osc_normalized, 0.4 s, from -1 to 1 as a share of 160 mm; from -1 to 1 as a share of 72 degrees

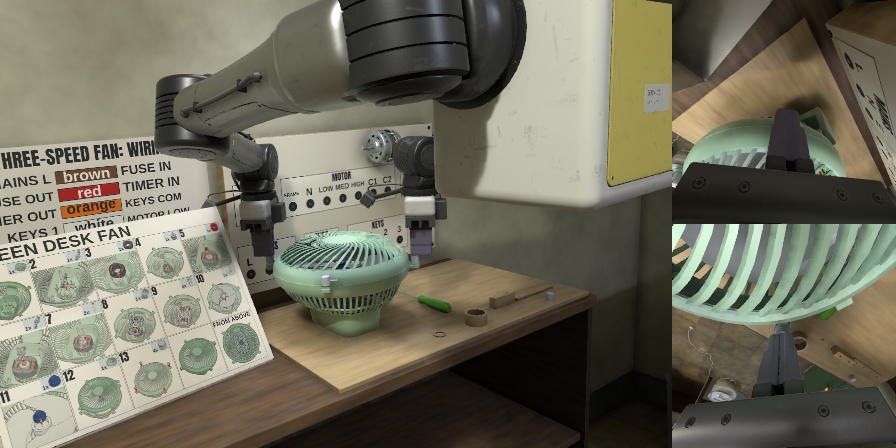R 399 -160 164, 1 1 -100, 67 -74 0, 0. L 634 40 165, 0 0 -100, 65 -76 0, 0. Base. Camera -314 591 431, 77 -60 -20, -62 -78 -6

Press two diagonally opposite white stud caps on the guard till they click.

[0.001, 0.001, -0.021, 0.000, 0.000, 0.000, 0.90, 0.001, 0.001, -0.021, 0.000, 0.000, 0.000, 0.99, 0.000, 0.000, 0.000]
